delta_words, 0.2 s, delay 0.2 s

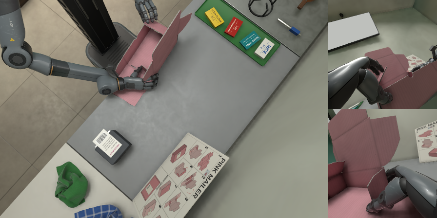R -75 990 317, 56 53 64, 83 -28 -49, 80, tips 29 1 126, 28 97 125, 6 98 125, -17 100 120. L -77 913 555, 30 50 -81, -33 86 40, 65, tips 18 -9 124, 27 -90 125, 6 -92 124, -16 -88 121. Base. Camera 1011, 1 99 13, 100 -1 0

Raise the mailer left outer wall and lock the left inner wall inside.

R left 3 down 12 away 3 tipnear 1 cw 1 close 15t489506500i500492502m500500500r501494501 L right 5 down 2 near 5 tipnear 2 cw 3 tipright 5 close 19t500495500i500506500m500504500r500505500 B500500500
